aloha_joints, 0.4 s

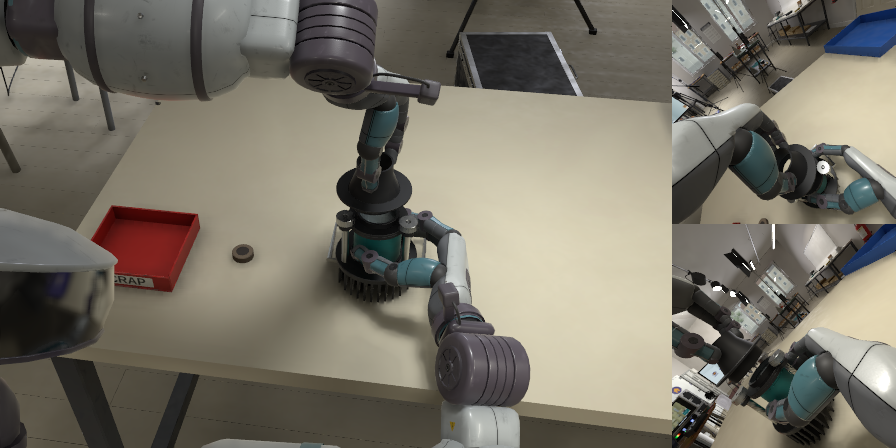R joints 32 15 14 130 -135 48 -117, 690 -247 71, 56 81 -17, 82 -57 3, 58, tips 27 18 153, 32 97 155, 7 96 155. L joints 144 9 -94 100 72 -78 79, 696 -235 198, -1 1 -100, -97 26 1, 39, tips 21 -28 153, 30 -87 154, 6 -87 154. Torso joints 290. Base. Camera -39 -234 746, 75 5 -66, 7 -100 0
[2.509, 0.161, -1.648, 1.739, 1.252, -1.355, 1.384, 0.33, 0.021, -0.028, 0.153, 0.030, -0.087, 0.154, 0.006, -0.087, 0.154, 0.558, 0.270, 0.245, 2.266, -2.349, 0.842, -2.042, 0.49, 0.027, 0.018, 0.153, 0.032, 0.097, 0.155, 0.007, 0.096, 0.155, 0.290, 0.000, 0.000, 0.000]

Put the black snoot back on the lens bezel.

[2.508, 0.140, -1.671, 1.729, 1.246, -1.339, 1.400, 0.20, 0.025, -0.054, 0.146, 0.030, -0.069, 0.149, 0.006, -0.080, 0.151, 0.558, 0.270, 0.243, 2.255, -2.352, 0.854, -2.036, 0.36, 0.025, 0.059, 0.143, 0.029, 0.069, 0.149, 0.007, 0.080, 0.150, 0.289, 0.000, 0.000, 0.000]
